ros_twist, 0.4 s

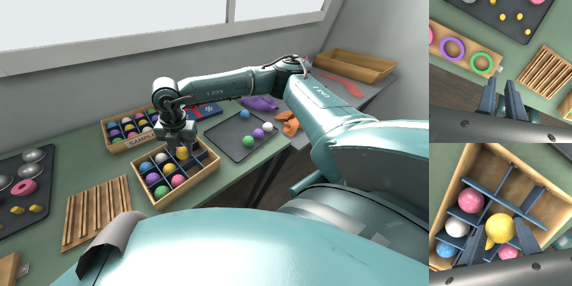R 414 -92 77, 0 -1 -100, -56 -83 1, 44. L 370 379 224, 0 0 -100, 33 -94 0, 15. Base. Head -29 48. Camera 98 -39 455, 58 -33 -74, -49 -87 0

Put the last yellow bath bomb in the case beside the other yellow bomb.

right_twist: {linear: {x: 0.000, y: 0.000, z: -0.036}, angular: {x: 0.00, y: 0.00, z: 0.00}}
right_gripper: {position: 0.041}
left_twist: {linear: {x: 0.000, y: 0.000, z: 0.000}, angular: {x: 0.00, y: 0.00, z: 0.00}}
left_gripper: {position: 0.015}
cmd_vel: {linear: {x: 0.000, y: 0.000}, angular: {z: 0.000}}
head: {pan: 0.00, tilt: 0.00}
